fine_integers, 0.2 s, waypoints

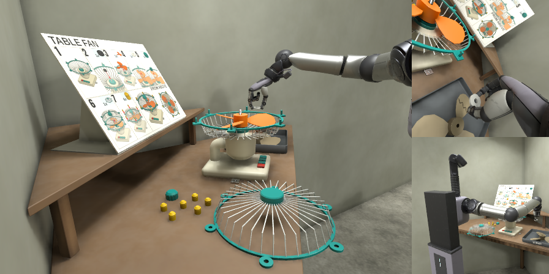R 461 -478 928, 2 0 -100, 98 20 2, 13, tips 12 22 105, 13 58 105, 5 36 58, -8 35 51. Base. Camera 349 541 1096, 30 -92 -27, -95 -30 -4
46119,-47780,92777,19789,24189,281,1290,1226,2161,10463,1301,5788,10536,530,3635,5807,-834,3485,5068,0,0,0

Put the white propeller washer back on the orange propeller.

46636,-42546,97704,19582,24367,295,0,1326,2661,10363,1301,5188,10437,530,3635,5707,-832,3487,5059,-8,10,-3
